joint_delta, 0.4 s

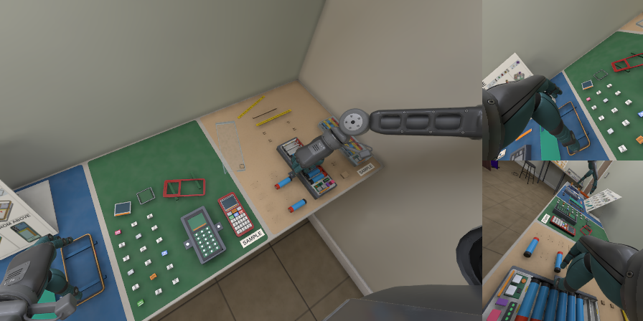R joints 6 82 -44 112 110 -41 -78, 331 -320 875, 0 2 -100, 16 99 2, 14, tips 15 27 125, 15 67 125, 6 44 74, -10 40 66. L joints -31 46 9 142 26 -71 32, 368 312 980, 0 1 -100, -100 0 0, 96, tips 15 12 123, 21 -106 124, 4 -106 125, -13 -107 122. Torso joints 452. Base. Camera 184 50 1499, 39 -30 -87, -51 -86 7

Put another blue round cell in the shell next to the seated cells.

R581397476482419216302499t500500500i500500500m500500500r500500500 B500500500
